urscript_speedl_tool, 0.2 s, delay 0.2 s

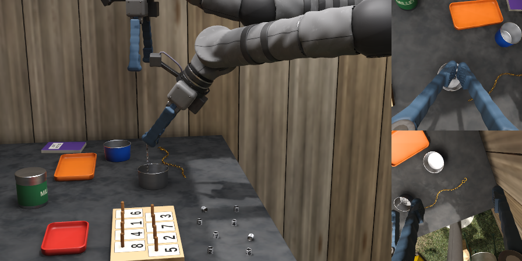R -139 221 1452, 0 100 0, 18 0 98, 124. L -101 350 1201, -58 79 21, 27 -6 96, 1. Camera 459, 0 27 96, 100 1 0

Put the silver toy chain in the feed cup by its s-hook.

speedl(in_tool([0.000, 0.000, 0.000, 0.00, 0.00, 0.00]), a=5) # right
rq_move(0) # right
speedl(in_tool([-0.058, -0.004, 0.075, 0.00, 0.01, 0.01]), a=5) # left
rq_move(255) # left
